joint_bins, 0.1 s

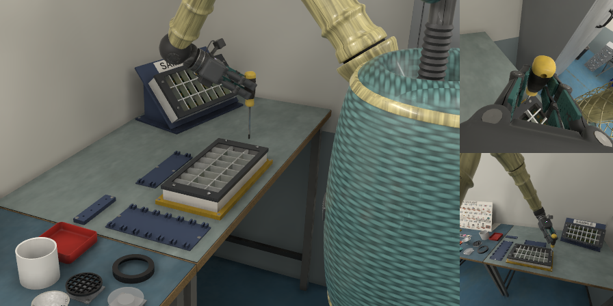R joints 144 14 -27 107 -40 -79 -33, 460 -620 234, -78 -35 -52, -43 90 3, 32. Torso joints 593. Base. Camera 185 1008 790, 17 -89 -42, -98 -20 2

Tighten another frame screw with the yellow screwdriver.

125 129 131 120 125 126 125 1 128 128 128 128
